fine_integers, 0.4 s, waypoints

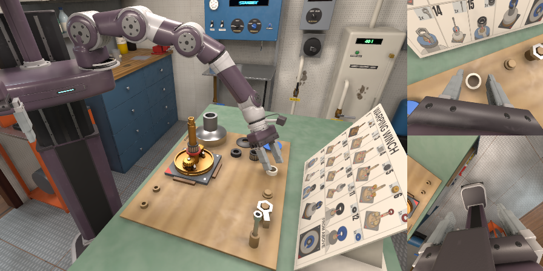R 344 -67 292, 0 0 -100, 0 -100 0, 94. L 501 602 52, 57 7 -82, 11 -99 0, 50. Base. Camera 910 112 548, -74 41 -53, 50 87 -3
34368,-6744,29210,31402,1,-36,9400,50062,60212,5224,-29579,-1702,-9371,5039,0,0,0

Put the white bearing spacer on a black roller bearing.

34345,-6693,29218,31411,2,-17,9400,50074,60299,3061,-29577,-1711,-9370,5039,-41,51,-9
